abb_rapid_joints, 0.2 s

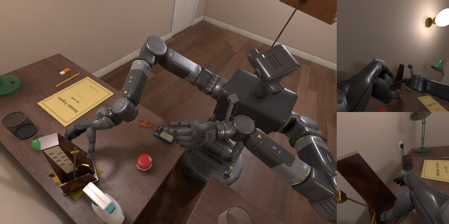R joints -25 129 35 92 54 -54 150, 723 -444 894, 75 15 -64, 19 -98 0, 96, tips 16 -7 123, 21 105 124, 4 107 125, -13 107 122, -28 105 102. L joints 123 14 -83 112 23 -54 140, 518 -198 1029, 19 -91 -36, -91 -3 -40, 20, tips 15 -22 124, 15 -71 125, 6 -43 74, -10 -40 66, -21 -39 60. Torso joints 87. Camera 798 -78 1451, -58 -29 -76, -57 82 12
T_ROB_R: MoveAbsJ [-25.1,128.8,35.4,91.5,54.2,-53.9,150.0], vmax, fine, tool0;
T_ROB_R: g_MoveTo 96.0;
T_ROB_R: Set_thumb [16.4,-6.9,123.3];
T_ROB_R: Set_index [21.3,105.4,123.8];
T_ROB_R: Set_middle [3.8,106.8,124.8];
T_ROB_R: Set_ring [-12.9,107.0,122.0];
T_ROB_R: Set_little [-28.0,104.6,102.0];
T_ROB_L: MoveAbsJ [123.2,14.2,-83.1,112.1,22.5,-54.3,140.0], vmax, fine, tool0;
T_ROB_L: g_MoveTo 19.9;
T_ROB_L: Set_thumb [15.1,-22.3,124.2];
T_ROB_L: Set_index [15.4,-71.0,125.2];
T_ROB_L: Set_middle [6.4,-43.4,74.0];
T_ROB_L: Set_ring [-10.2,-40.3,65.7];
T_ROB_L: Set_little [-21.3,-38.8,59.7];
Set_torso [87.4];

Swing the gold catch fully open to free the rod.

T_ROB_R: MoveAbsJ [-15.8,120.6,32.6,99.0,54.0,-57.2,144.7], vmax, fine, tool0;
T_ROB_R: Set_thumb [15.2,-11.0,123.3];
T_ROB_R: Set_index [21.2,105.4,123.8];
T_ROB_R: Set_middle [3.9,106.3,125.2];
T_ROB_R: Set_ring [-12.9,107.0,122.1];
T_ROB_R: Set_little [-28.6,104.4,102.4];
T_ROB_L: g_MoveTo 20.3;
T_ROB_L: Set_thumb [15.5,-22.0,124.7];
T_ROB_L: Set_index [15.3,-70.8,125.2];
T_ROB_L: Set_middle [6.3,-44.0,73.8];
T_ROB_L: Set_ring [-10.3,-40.4,65.7];
T_ROB_L: Set_little [-21.8,-39.6,59.1];
